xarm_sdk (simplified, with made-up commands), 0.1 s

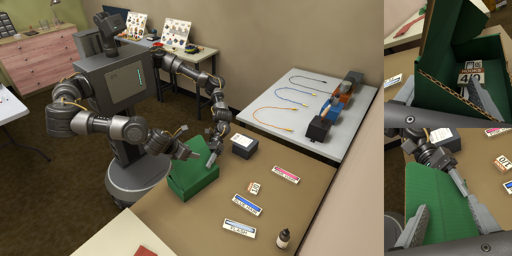R 650 -58 212, 7 71 -70, 99 -10 0, 58. L 662 -3 93, 24 -93 -27, -85 -7 -52, 61. Base. Camera 1142 -508 867, -57 54 -62, 71 70 -5
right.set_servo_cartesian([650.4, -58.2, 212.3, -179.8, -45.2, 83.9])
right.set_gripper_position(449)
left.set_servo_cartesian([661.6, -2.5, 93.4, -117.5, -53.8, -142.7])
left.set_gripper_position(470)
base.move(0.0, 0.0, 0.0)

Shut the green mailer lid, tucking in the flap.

right.set_servo_cartesian([638.1, -57.4, 196.0, -179.8, -45.2, 84.0])
right.set_gripper_position(452)
left.set_servo_cartesian([661.5, -2.9, 93.4, -117.2, -53.9, -142.9])
left.set_gripper_position(424)
base.move(0.1, 0.0, 0.0)
